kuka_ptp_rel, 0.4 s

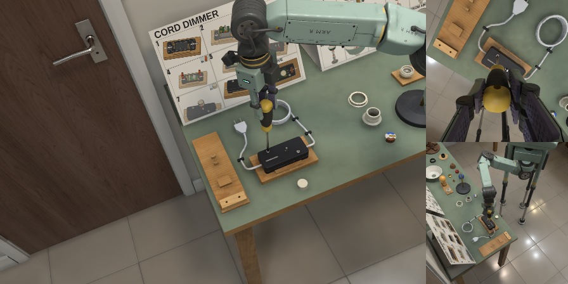R joints 74 117 -81 88 -60 102 30, 677 -205 236, -7 2 -100, -19 -98 -1, 31. Torso joints 582. Base. Camera 437 365 966, 35 -48 -80, -91 -40 -15

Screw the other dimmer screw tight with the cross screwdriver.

PTP_REL {A1 0.58, A2 -1.15, A3 1.16, A4 0.08, A5 -0.25, A6 0.14, A7 17.32}
GRIP(0.0)
